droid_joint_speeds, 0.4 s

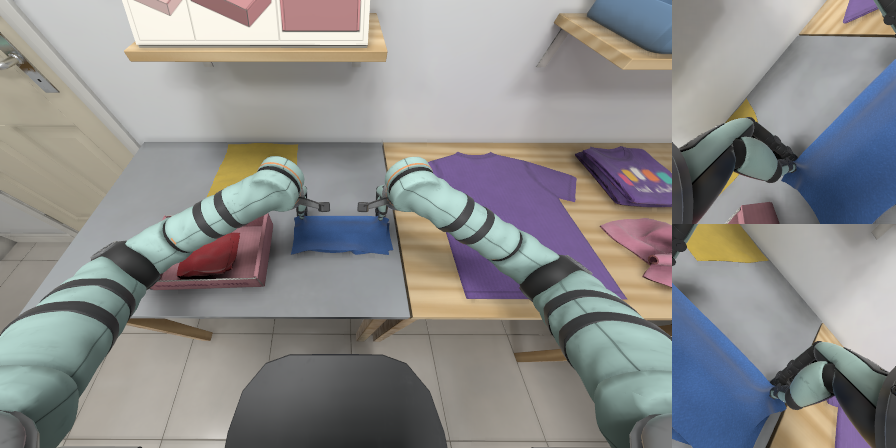R joints 53 37 -40 113 72 -120 100, 509 -112 815, -14 0 -99, 99 0 -14, 0, tips 12 32 104, 18 41 105, 4 40 105. L joints 57 35 -45 111 73 -120 105, 510 86 815, -14 1 -99, -99 0 14, 0, tips 11 -36 104, 18 -42 106, 3 -41 105. Torso joints 179. Base. Head 0 45. Camera 181 0 1281, 54 0 -84, 0 -100 0

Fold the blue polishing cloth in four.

[0.03, -0.08, -0.01, -0.31, -0.19, 0.28, -0.27, 1.00, 0.000, 0.000, 0.000, 0.000, 0.000, 0.000, 0.000, 0.000, 0.000, 0.01, -0.07, -0.01, -0.29, -0.21, 0.30, -0.29, 1.00, 0.000, 0.000, 0.000, 0.000, 0.000, 0.000, 0.000, 0.000, 0.000, 0.000, 0.000, 0.000, 0.000, 0.00, 0.00]
